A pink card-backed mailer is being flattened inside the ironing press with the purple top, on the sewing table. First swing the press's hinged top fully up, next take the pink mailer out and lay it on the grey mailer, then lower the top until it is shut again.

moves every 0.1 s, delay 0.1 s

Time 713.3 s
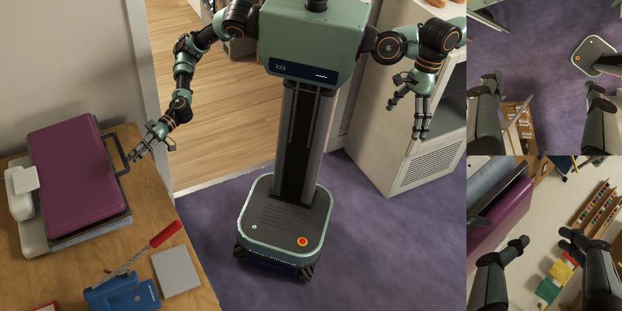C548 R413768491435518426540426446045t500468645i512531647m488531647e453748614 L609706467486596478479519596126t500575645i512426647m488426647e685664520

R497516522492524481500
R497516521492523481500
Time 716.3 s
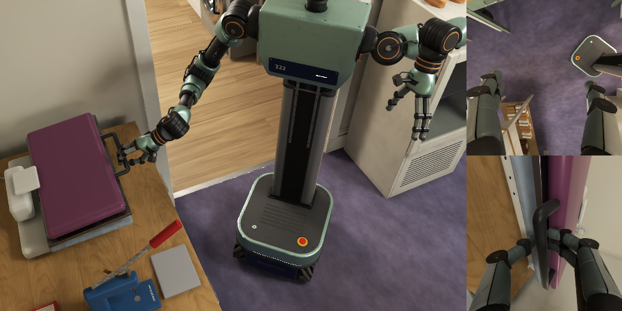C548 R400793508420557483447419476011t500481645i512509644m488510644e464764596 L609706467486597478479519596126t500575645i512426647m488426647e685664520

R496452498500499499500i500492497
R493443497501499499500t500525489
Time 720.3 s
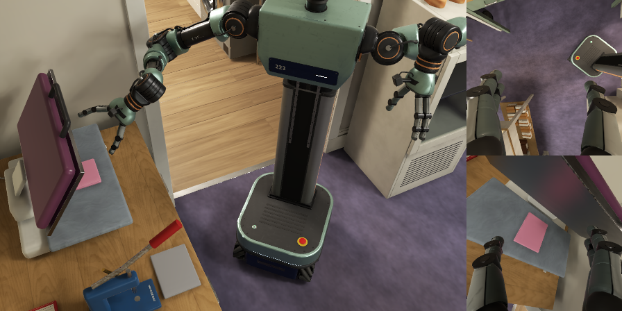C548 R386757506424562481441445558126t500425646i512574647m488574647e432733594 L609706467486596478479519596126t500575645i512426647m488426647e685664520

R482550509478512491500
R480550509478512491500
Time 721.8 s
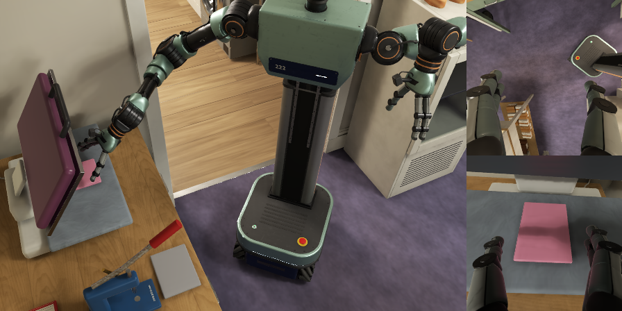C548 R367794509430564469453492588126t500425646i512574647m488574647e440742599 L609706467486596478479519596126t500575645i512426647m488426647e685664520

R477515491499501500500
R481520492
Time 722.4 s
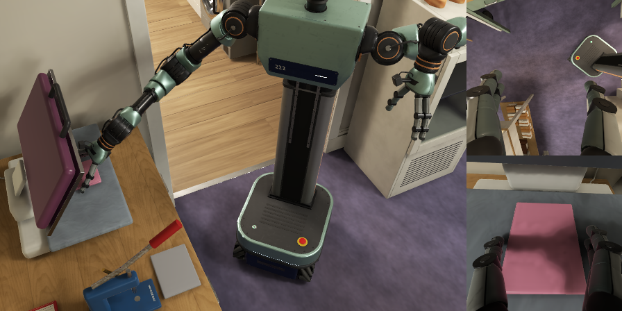C548 R358805505430565470455493589126t500425646i512574647m488574647e444751586 L609706467486596478479519596126t500575645i512426647m488426647e685664520

hold
hold
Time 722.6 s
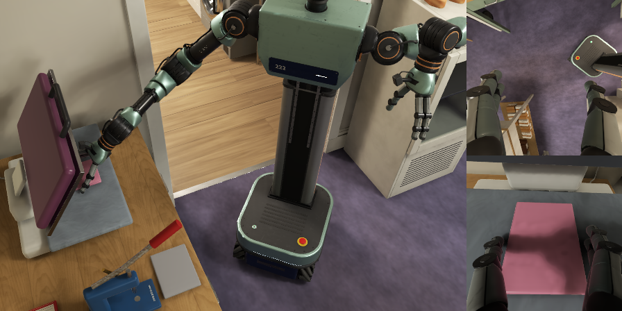C548 R358805505430564469455493589126t500425646i512574647m488574647e444751586 L609706467486596478479519596126t500575645i512426647m488426647e685664520

R500501501t500505500i500496500m500495500
Rt500512500i500488500m500488500
Rt500512500m500489500
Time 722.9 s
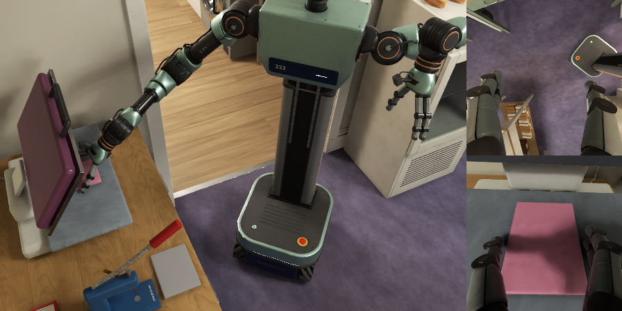C548 R358805505430564469455494589126t500426645i512571647m488571647e444751586 L609706467486596478479519596126t500575645i512426647m488426647e685664520

R500502502t500508501i500501500m500501500
Rt500508503i500497501m500495502
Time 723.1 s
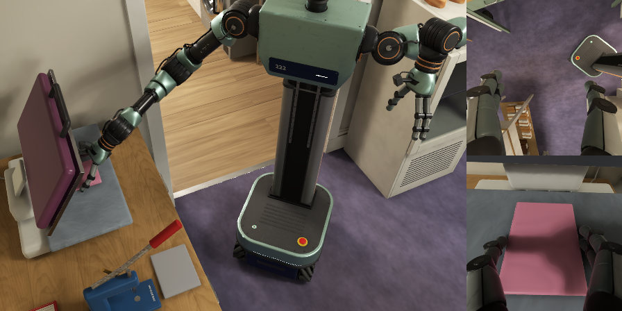C548 R358805505430564469455494589115t500432645i512563647m488565647e444751586 L609706467486596478479519596126t500575645i512426647m488426647e685664520

Rt500517505i500489503m500486504
R499501503t500524504i500482503m500481503
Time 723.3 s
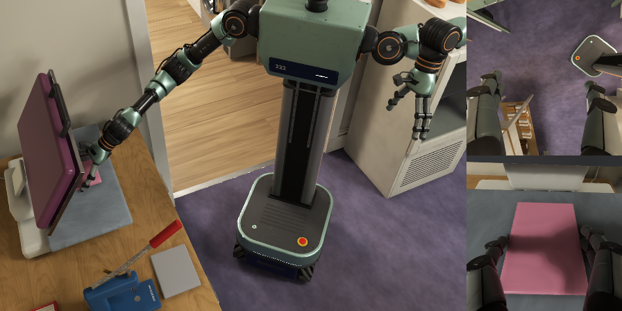C548 R358805505430564469455494589115t500433646i512564648m488566647e444751586 L609706467486596478479519596126t500575645i512426647m488426647e685664520

R499501502
R500497503t500523502i500491500m500479502
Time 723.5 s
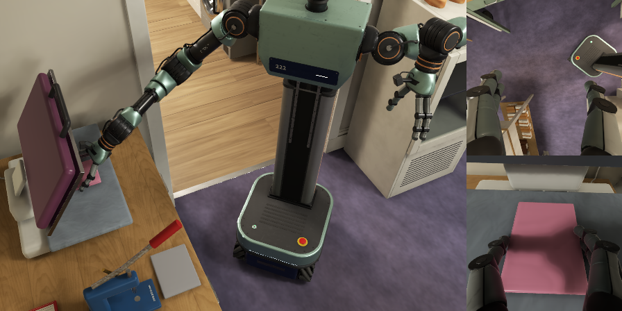C548 R358805505430564469455494589107t500436647i512552650m488567647e444751586 L609706467486596478479519596126t500575645i512426647m488426647e685664520

R501492503t500522501i500494499m500476502
R504486503i500496499m500472503
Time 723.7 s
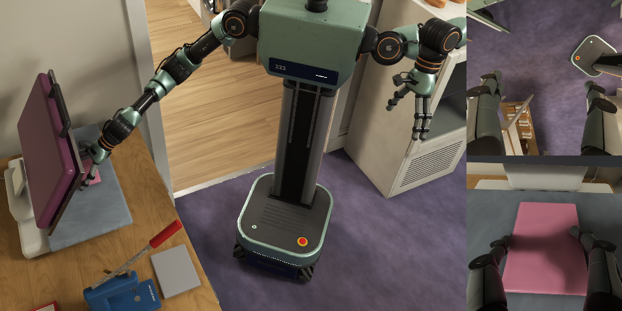C548 R358804505430565469455493589102t500439647i512547650m488569646e444751587 L609706467486597478479519596126t500575645i512426647m488426647e685664520

R508482504t500521500i500496499m500468503
R512483506t500516500i500501499m500475503
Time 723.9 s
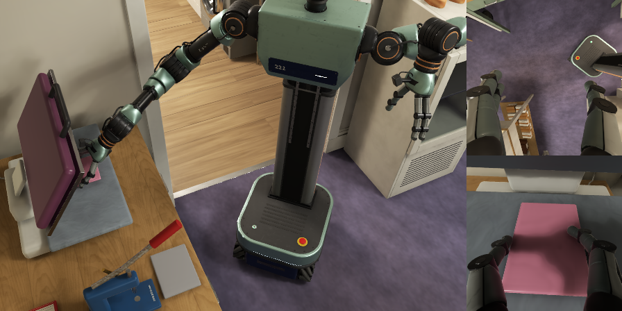C548 R359801506430565470455493589100t500439647i512544649m488570645e443750588 L609706467486597478479519596126t500575645i512426647m488426647e685664520

R513487506t500510500i500506499m500479503
R509493504t500506500i500510499m500483503
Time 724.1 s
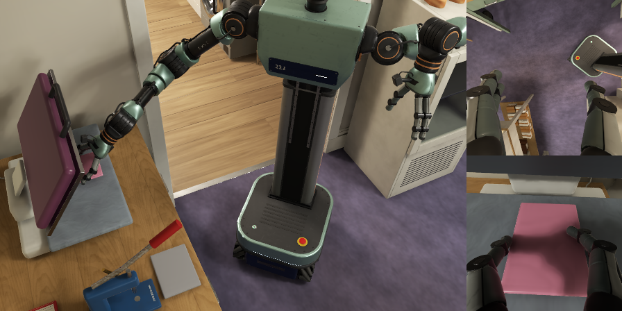C548 R361798507430564470455493589101t500439646i512544649m488569645e442748592 L609706467486596478479519596126t500575645i512426647m488426647e685664520

Rt500504501i500510499m500485503
Rt500504501i500509499m500487503
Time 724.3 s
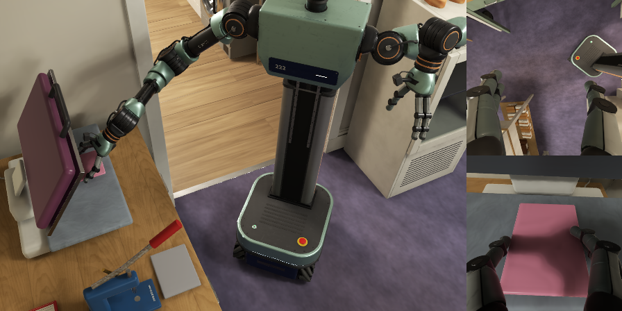C548 R363797507430564470455493589105t500437645i512550648m488568645e441747594 L609706467486596478479519596126t500575645i512426647m488426647e685664520

Rt500503501i500507499m500489502
R503498499500499500500t500503501i500505500m500492502
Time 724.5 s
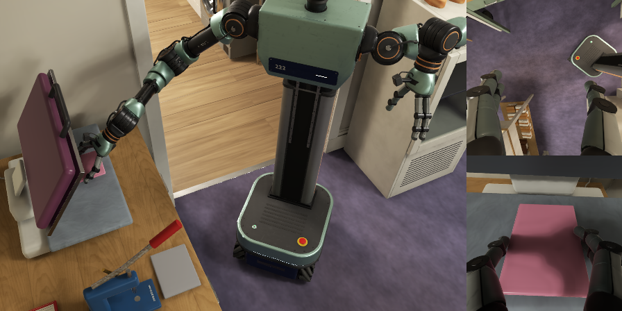C548 R363797507430565470455493589109t500435645i512556648m488567646e441747594 L609706467486597478479519596126t500575645i512426647m488426647e685664520

R512498489501494500500t500504501i500503500m500492502
R524498477501488500500t500508501i500499500m500489502
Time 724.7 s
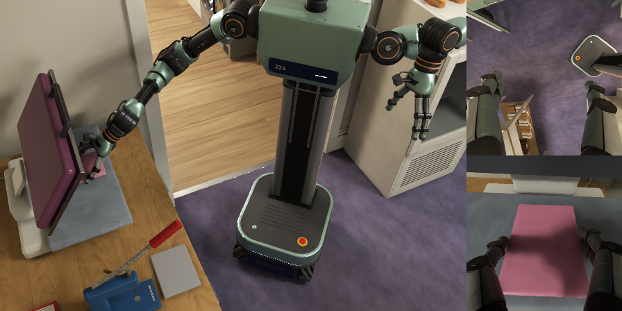C548 R363797507430565469454493588112t500434645i512559648m488566646e441747594 L609706467486596478479519596126t500575645i512426647m488426647e685664520

R534498467501484499500t500513502i500495500m500486502
R539498463501481499500t500519502i500490501m500481503
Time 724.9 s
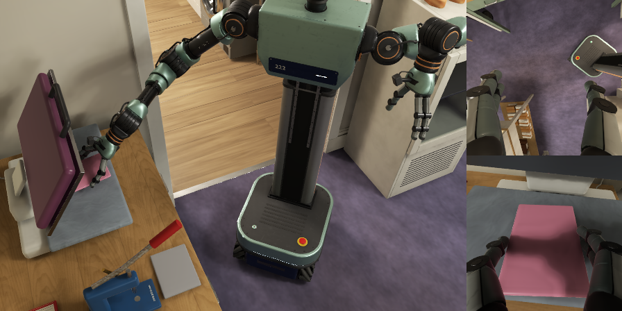C548 R369797500434565463445492583111t500434645i512558647m488566646e443748593 L609706467486596478479519596126t500575645i512426647m488426647e685664520

R540498462501480499500t500520502i500490501m500479503
R540498463501481499500t500518502
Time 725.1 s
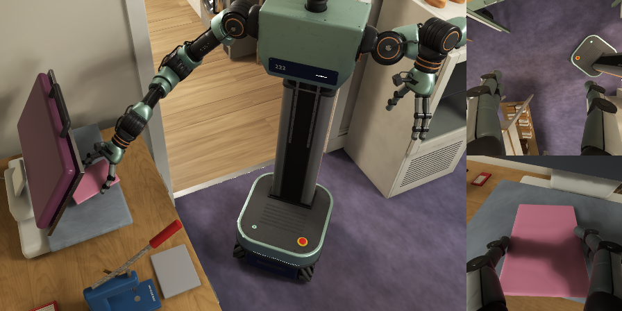C548 R378797492440566455434492575107t500436645i512553648m488567646e445751591 L609706467486596478479519596126t500575645i512426647m488426647e685664520

R542498463501481499500t500514502i500499500m500481503
R541498465501481500500t500511502i500503500m500483503
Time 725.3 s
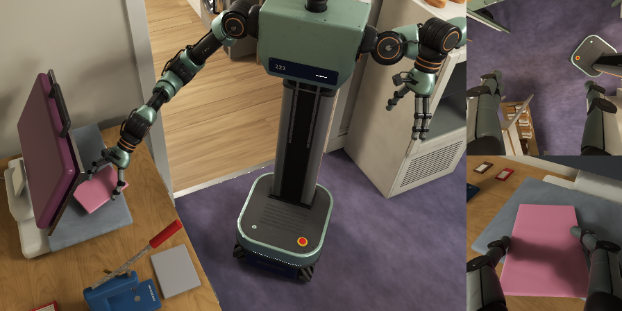C548 R387797483448567447424492565104t500437645i512548648m488568645e448754588 L609706467486596478479519596126t500575645i512426647m488426647e685664520

R541498464500480500500t500507501i500506499m500485502
R542499464500480499500t500506501i500507499m500487502
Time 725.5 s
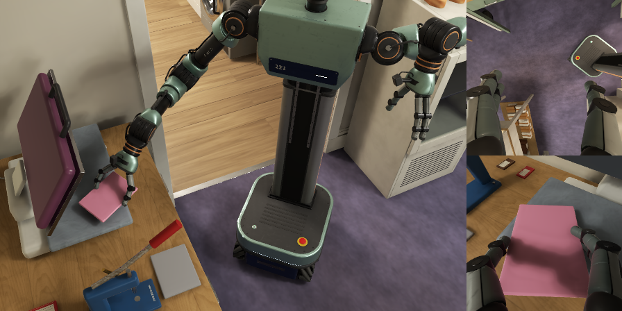C548 R395797476455567441416491553106t500436645i512550648m488567645e451758585 L609706467486596478479519596126t500575645i512426647m488426647e685664520

R542500464500480499500t500504501i500507499m500489502
R542501464500480500500m500491502
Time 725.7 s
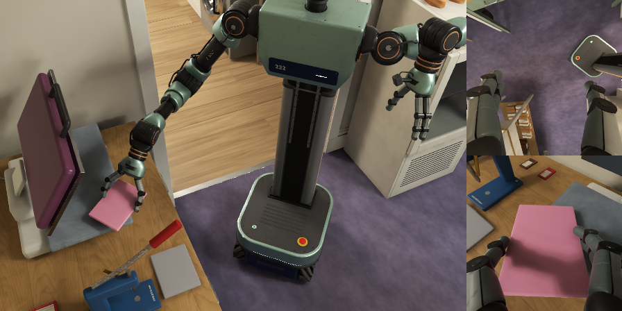C548 R404797468465568435409492541109t500435645i512555648m488567645e454760580 L609706467486596478479519596126t500575645i512426647m488426647e685664520

R542502464499480500500t500504501i500504500m500492502
R541503466499480499500t500506501i500502500m500491502
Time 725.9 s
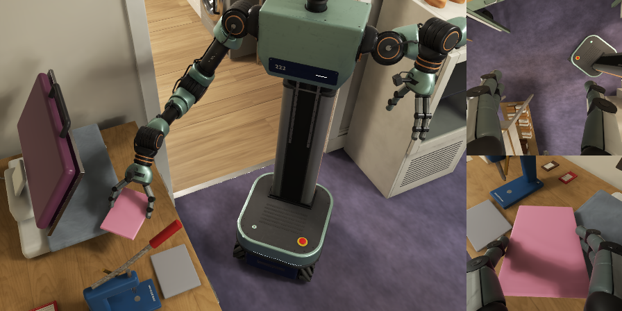C548 R414797459475567431404492527111t500434645i512558647m488566645e458763575 L609706467486596478479519596126t500575645i512426647m488426647e685664520

R541506466499480499500t500509501i500498500m500489502
R541509465499480499500t500513502i500494501m500486503
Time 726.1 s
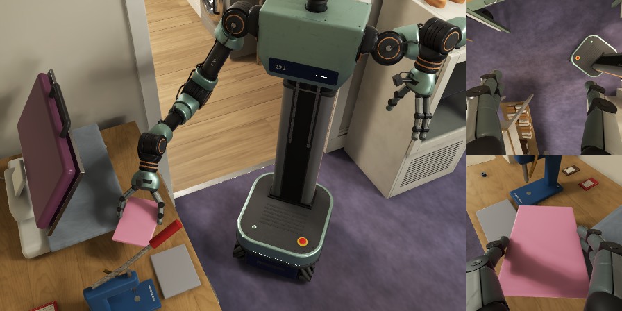C548 R422798452485567427401492513111t500434645i512559647m488566645e462765569 L609706467486596478479519596126t500575645i512426647m488426647e685664520

R539512464499480499500t500517502i500492501m500482503
R537514464499481499500t500516502
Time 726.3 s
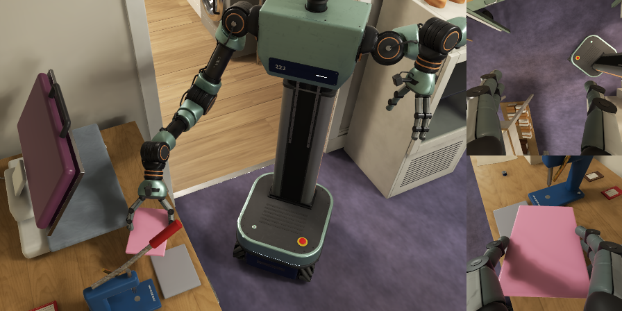C548 R431801444497567425400493498109t500435645i512555648m488567645e466766562 L609706467486596478479519596126t500575645i512426647m488426647e685664520

R533519463498481500500t500514502
R530523462498482500500t500512502i500499500m500483503
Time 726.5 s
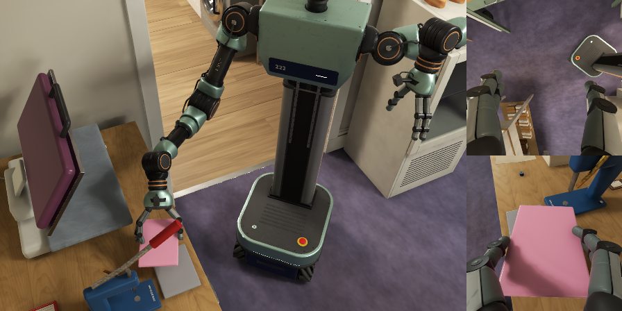C548 R439804436508566425401494484106t500436645i512551648m488567645e469765554 L609706467486596478479519596126t500575645i512426647m488426647e685664520

R521526469499486500500t500510502i500502500m500484503
R514528478499490500500t500507501i500504499m500486502
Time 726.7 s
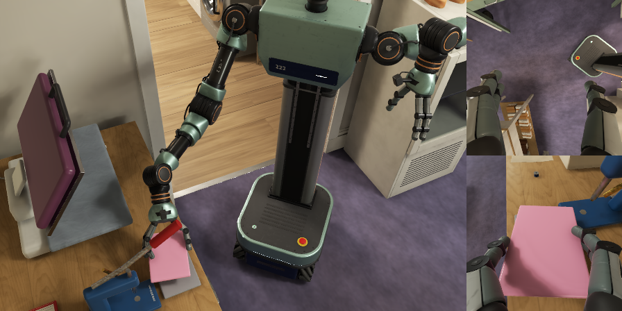C548 R446810428517565426404494472106t500436645i512551648m488567645e471762544 L609706467486596478479519596126t500575645i512426647m488426647e685664520

R506526490t500506501i500506499m500488502
R501521499t500505501i500505499m500489502
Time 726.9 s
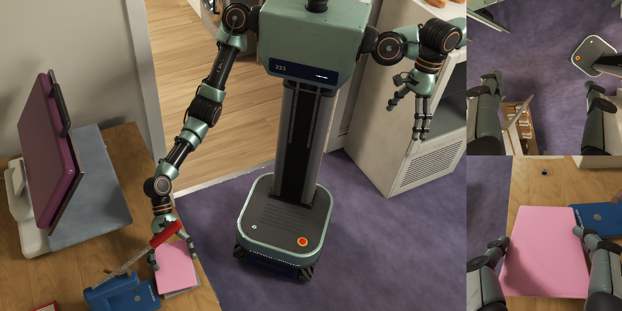C548 R448816423522564427406493466108t500435645i512553648m488567645e471757536 L609706466486596478479519596126t500575645i512426647m488426647e685664520

R500512502t500505501i500504499m500491502
Ri500503500
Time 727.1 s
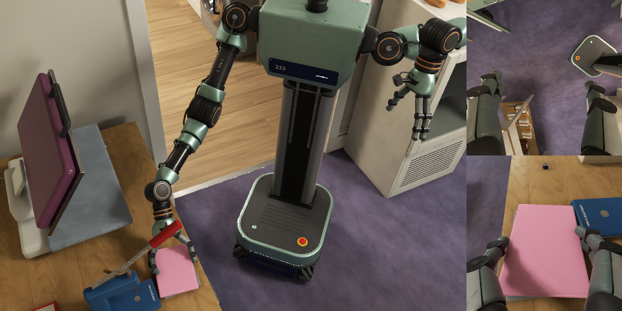C548 R448820423522564427406493466110t500434645i512556647m488566645e471755533 L609706467486596478479519596126t500575645i512426647m488426647e685664520

Rt500506501i500501500m500490502
Rt500508501i500499500m500488502
Ri500498500m500490502
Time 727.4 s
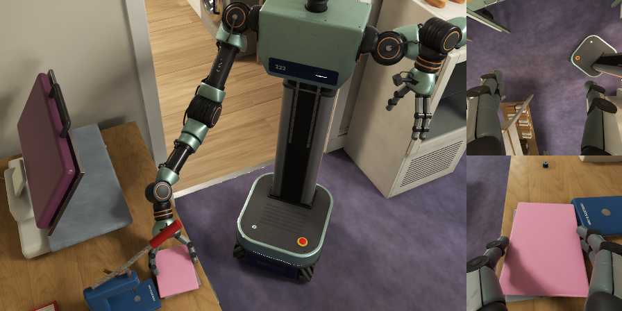C548 R448820423521564426406493467111t500434645i512558647m488566645e471755532 L609706467486596478479519596126t500575645i512426647m488426647e685664520

R499500502t500503501i500499500m500496501
Rt500499500i500502500m500501500
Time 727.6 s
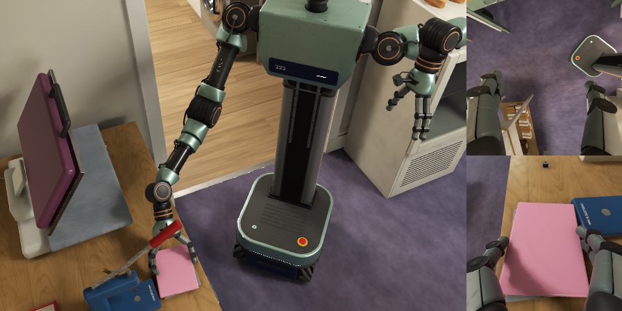C548 R448820423521564427406493467110t500434645i512557647m488567645e471755532 L609706467486596478479519596126t500575645i512426647m488426647e685664520

R500500501t500497500i500504500m500502500
R500499501t500497500i500505500m500503500
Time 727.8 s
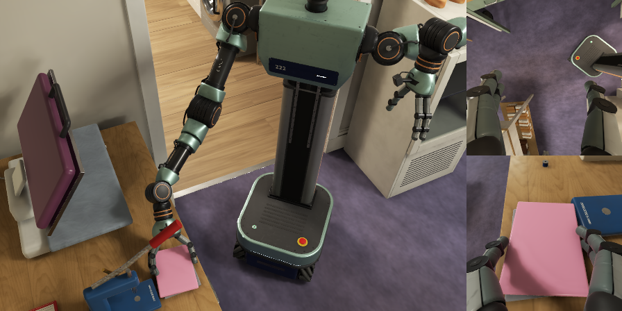C548 R448821423521564427406493467113t500433645i512558647m488568645e471755532 L609706467486596478479519596126t500575645i512426647m488426647e685664520

R500498501t500496500i500505500m500504500
R500497501t500494501i500509501m500506501
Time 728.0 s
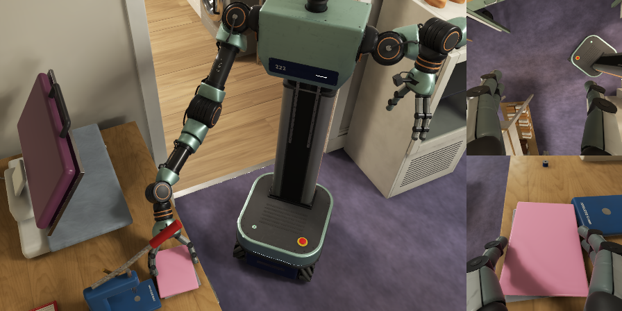C548 R448821423521564426406493467117t500431645i512561647m488570645e471754532 L609706467486596478479519596126t500575645i512426647m488426647e685664520

R500493501t500496501i500509500
R500487503t500496500i500508499
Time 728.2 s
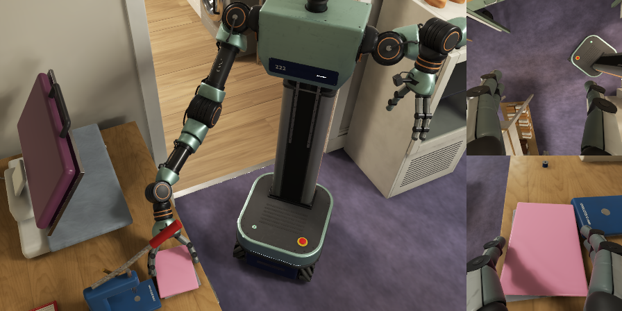C548 R448820423521564427406493467126t500427645i512568648m488574645e471755532 L609706467486596478479519596126t500575645i512426647m488426647e685664520

R498480506t500498500m500499501
R498476509t500499500i500503499
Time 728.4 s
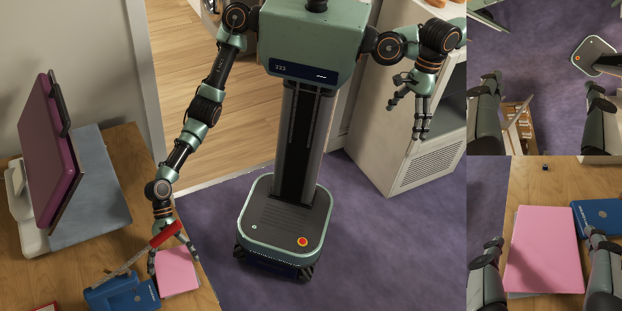C548 R448817424521564427406493467126t500425645i512572647m488575646e471756533 L609706467486596478479519596126t500575645i512426647m488426647e685664520

R497477513
R496480515
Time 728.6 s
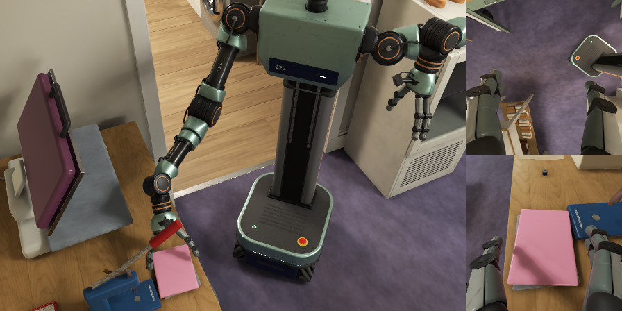C548 R447812426521565427406493467126t500424645i512573647m488575646e471758537 L609706467486596478479519596126t500575645i512426647m488426647e685664520

R497488511
R499495505
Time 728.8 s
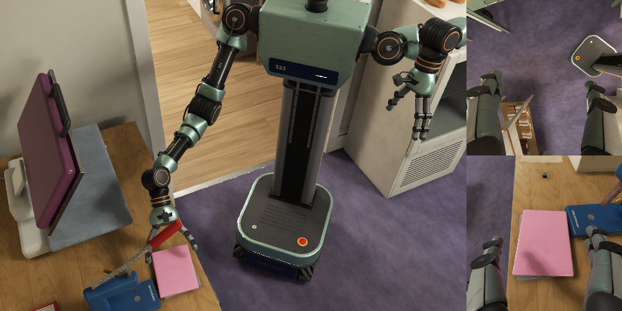C548 R447809428521564427406493467126t500424645i512573647m488574646e471760541 L609706467486596478479519596126t500575645i512426647m488426647e685664520

hold
hold
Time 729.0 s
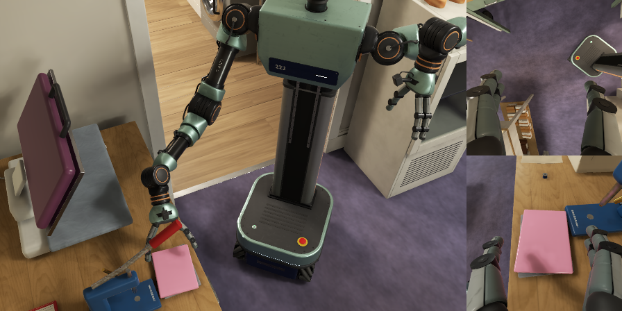C548 R446808429521564427406493467126t500424645i512574647m488574647e470761542 L609706467486596478479519596126t500575645i512426647m488426647e685664520

hold
hold
R499498501
